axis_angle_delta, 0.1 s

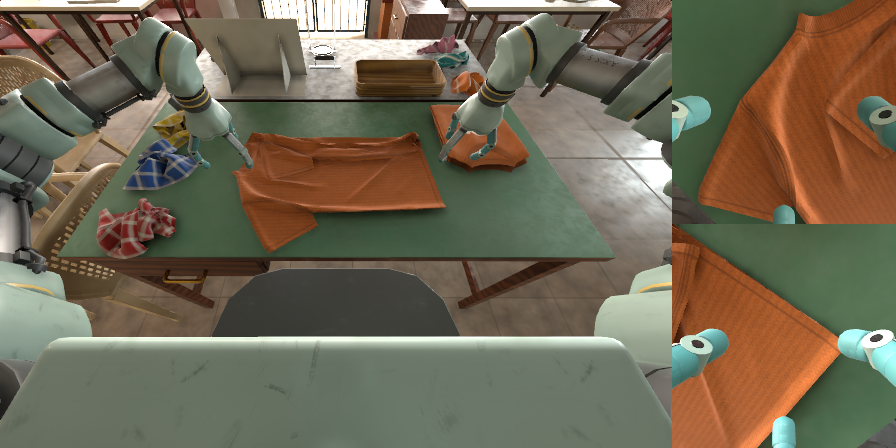R 581 -322 969, 14 0 -99, -98 -11 -14, 83, tips 0 -51 147, 43 25 147, -42 24 147. L 560 280 970, 14 1 -99, 99 1 14, 109, tips 0 63 147, 54 -31 147, -54 -32 147. Base. Head 0 58. Camera 95 0 1374, 53 0 -85, 0 -100 0

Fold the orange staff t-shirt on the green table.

right position: -1.5 -0.2 -2.3; rotation: -0.18 0.29 0.94 5.3; gripper: 9.0; thumb: 0.0 -0.4 -0.1; index: 0.1 0.0 -0.1; middle: -0.1 0.1 -0.1
left position: -3.2 -0.9 -2.3; rotation: 0.01 0.97 0.24 2.1; gripper: 11.0; thumb: 0.0 0.0 0.0; index: 0.0 0.0 0.0; middle: 0.0 0.0 0.0
base: 0.0 0.0 0.0
head: -0.2 -0.1
